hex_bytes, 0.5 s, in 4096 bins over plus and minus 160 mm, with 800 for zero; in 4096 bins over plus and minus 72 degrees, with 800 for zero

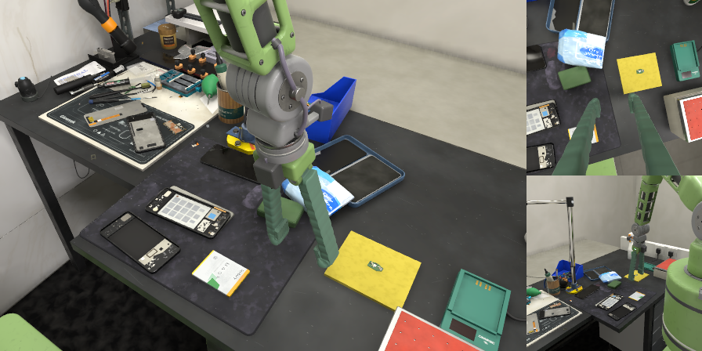R 77 549 446, 20 98 6, 80 -13 -59, 74. Camera 1387, 1 67 74, 100 -2 0

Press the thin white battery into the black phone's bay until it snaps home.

63F5CA78E8388487CF503
